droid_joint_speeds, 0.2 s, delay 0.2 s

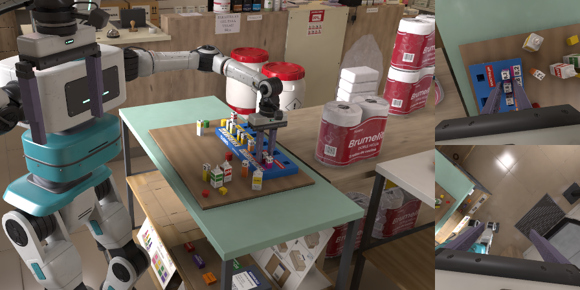R joints -19 142 43 74 -44 110 -158, 410 -332 457, 0 0 -100, 0 -100 0, 128. L joints 85 62 -90 81 -92 85 -19, 501 426 63, 0 0 -100, -61 -79 0, 32. Torso joints 340. Base. Camera 986 -835 788, -42 79 -45, 87 49 3

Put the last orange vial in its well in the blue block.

[0.00, 0.00, 0.00, 0.00, 0.00, 0.00, 0.00, 0.00, 0.18, 0.03, 0.09, 0.04, 0.05, 0.26, 0.01, 0.75, 0.000, 0.000, 0.000, 0.00]
